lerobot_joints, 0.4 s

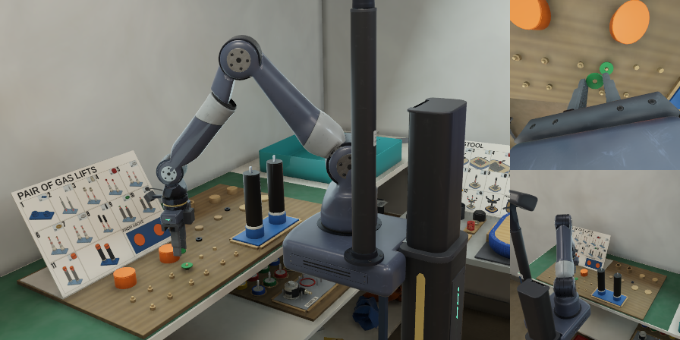R joints -33 48 91 0 40 8, 440 243 907, 1 0 -100, 41 -91 0, 30. Torso joints 586. Base. Camera -616 1249 1589, 58 -75 -31, -80 -60 -6
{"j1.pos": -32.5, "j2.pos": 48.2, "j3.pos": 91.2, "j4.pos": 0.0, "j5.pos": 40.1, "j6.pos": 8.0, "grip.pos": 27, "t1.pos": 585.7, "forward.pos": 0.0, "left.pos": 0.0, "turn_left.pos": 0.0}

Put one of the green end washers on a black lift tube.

{"j1.pos": -23.5, "j2.pos": 34.4, "j3.pos": 100.3, "j4.pos": -0.1, "j5.pos": 45.3, "j6.pos": 10.5, "grip.pos": 0, "t1.pos": 585.6, "forward.pos": 0.0, "left.pos": 0.1, "turn_left.pos": 0.0}
